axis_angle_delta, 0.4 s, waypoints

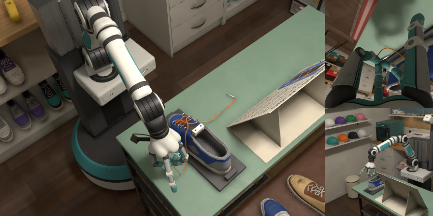R 671 -124 83, 31 0 -95, 32 94 11, 3, tips 0 -8 133, 100 -33 140, 7 9 134, -6 6 133, -94 -31 143. Base. Camera 1087 -420 1114, -48 33 -81, 66 75 -8

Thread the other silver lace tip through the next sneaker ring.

position: -1.7 4.4 5.8; rotation: -0.09 -0.75 0.66 20.6; gripper: 0.0; thumb: 0.0 0.4 -0.3; index: 0.2 -0.1 -0.2; middle: -0.3 -0.5 -0.4; ring: 0.3 -0.3 -0.3; little: 0.0 0.0 0.0
base: 0.0 0.0 0.0
